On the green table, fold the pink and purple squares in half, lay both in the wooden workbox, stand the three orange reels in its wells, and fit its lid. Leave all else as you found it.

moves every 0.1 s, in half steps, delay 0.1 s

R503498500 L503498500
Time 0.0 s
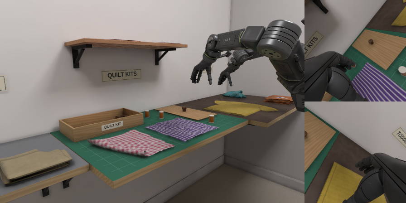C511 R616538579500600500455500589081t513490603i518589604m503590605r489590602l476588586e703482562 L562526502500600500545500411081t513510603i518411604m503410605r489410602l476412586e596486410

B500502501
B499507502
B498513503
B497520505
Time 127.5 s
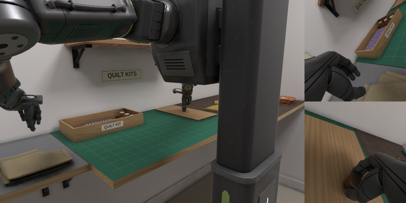C511 R552578581500600500513500599018t513523604i520554605m505552605r492534554l482533549e598492517 L406547405494596529516530406022t513478604i518444605m503443605r490443602l476441592e451485313

Rt501513497l501500498
Rr500500498l500500498
Rt501512497r500500498l500500498
hold
Rr500500498l500500498
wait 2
Rr500501498l500501498
R501496499
hold
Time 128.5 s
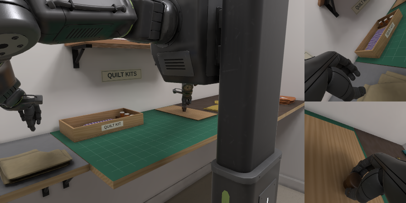C511 R552578581500600500513500599018t513523604i520555606m505552605r492535548l482534543e598492517 L406547405494596529516530406022t513478604i518444605m503443605r490443602l476441592e451485313

R501494499
Rr500501499l500501499
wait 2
R501492499
R501486499
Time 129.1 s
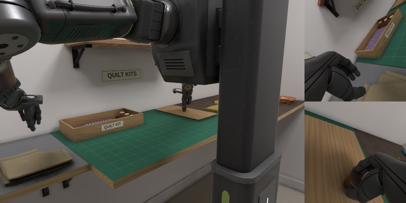C511 R552577581500600500513500599018t513523604i520555606m505552605r492535547l482535542e598492517 L406547405494596529516530406022t513478604i518444605m503443605r490443602l476441592e451485313

R500470497
R500452497
R500428497t501513497i499492498r499501500e523466498
R503414497t501515496i499491498m499494498
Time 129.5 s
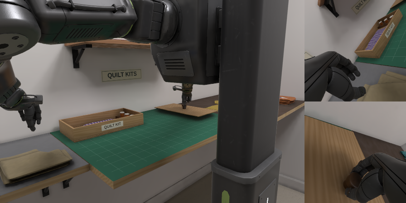C511 R552568581500600500513500599018t513523604i520555606m505552605r492536547l482535542e601489517 L406547405494596529516530406022t513478604i518444605m503443605r490443602l476441592e451485313

R501410499t501517495i499490497
R500416497t502517495i498489497m500493497
R500434497m500493497
R501454499
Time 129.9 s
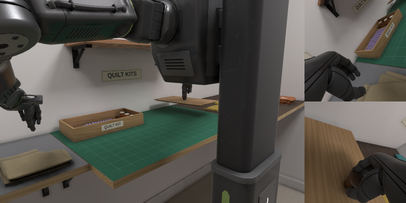C511 R552555581500600500513500599017t512524604i520554606m505552605r491536547l482535542e606483515 L406546404494596529516530406022t513478604i518444605m503443605r490443602l476441592e451485313

R501474499
hold
hold
hold
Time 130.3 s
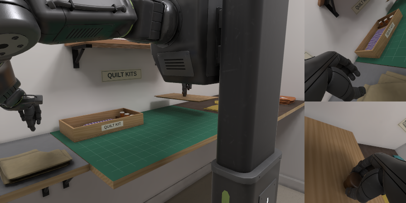C511 R552552581500600500513500599017t512524604i520555606m505552605r491536547l482535542e607482515 L406547405494596529516530406022t513478604i518444605m503443605r490443602l476441592e451485313

hold
hold
R500498497
hold
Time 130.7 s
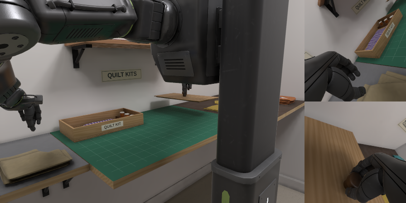C511 R552553581500600500513500599017t512524604i520555606m505552605r491536547l482535542e607482515 L406547405494596529516530406022t513478604i518444605m503443605r490443602l476441592e451485313

R500498497
hold
hold
R497496491500498500500
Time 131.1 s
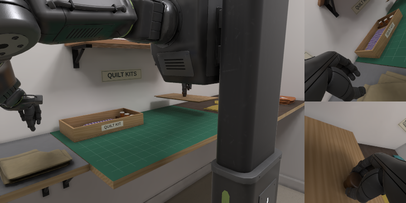C511 R552553581500600500513500599017t512524604i520555606m505552605r491536547l482535542e607483515 L406547405494596529516530406022t513478604i518444605m503443605r490443602l476441592e451485313

R490496484500494500500
R479496470500488500500
R468496458500482500500
R456496443499474501500
